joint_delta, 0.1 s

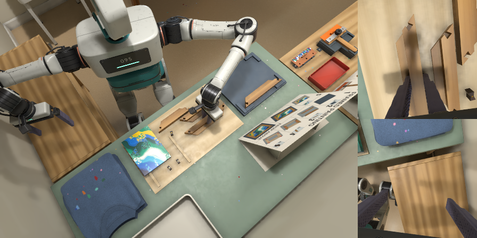R joints 131 81 -97 120 114 -115 44, 311 -369 206, 0 0 -100, 0 -100 0, 128. L joints 114 60 -117 114 -82 80 -18, 412 283 39, 0 0 -100, -94 -35 0, 25. Torso joints 262. Base. Camera 764 84 1027, -37 6 -93, 29 95 -5

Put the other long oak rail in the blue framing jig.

R500500500501500500501500 L543517530501540559487475 B500500500
